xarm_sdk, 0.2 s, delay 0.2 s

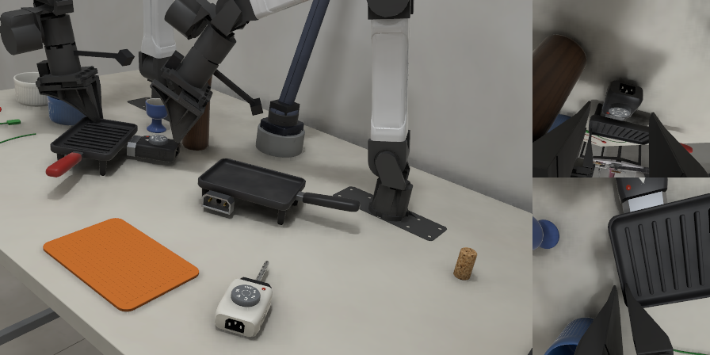R 282 -242 50, -11 17 -98, 84 55 0, 11. L 216 -68 67, 29 -41 -86, 79 62 -3, 75. Camera 912 666 458, -72 -55 -42, -64 76 12
right.set_servo_cartesian([282.3, -241.6, 50.1, -179.9, -12.0, 123.2])
right.set_gripper_position(127)
left.set_servo_cartesian([216.5, -68.0, 66.8, -178.0, 30.3, 129.2])
left.set_gripper_position(850)

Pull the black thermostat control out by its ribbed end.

right.set_servo_cartesian([284.1, -240.4, 50.1, -180.4, -11.8, 123.3])
right.set_gripper_position(0)
left.set_servo_cartesian([217.9, -69.4, 64.9, -178.6, 30.6, 128.0])
left.set_gripper_position(782)
